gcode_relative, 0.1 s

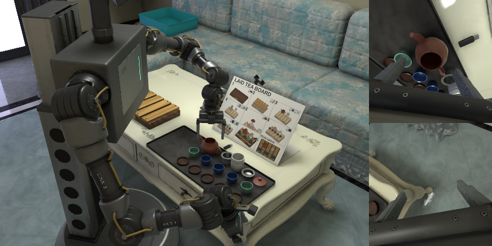R 559 -188 547, 47 14 -87, 13 -99 -9, 110. L 361 356 548, 3 -20 -98, 99 15 0, 103. Base. Camera 522 -1008 1505, -17 82 -54, 98 21 0

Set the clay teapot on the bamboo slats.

T2 G91 G1 X0.3 Y-0.1 Z-4.5 A0.0 B0.0 C-0.5 S103.2
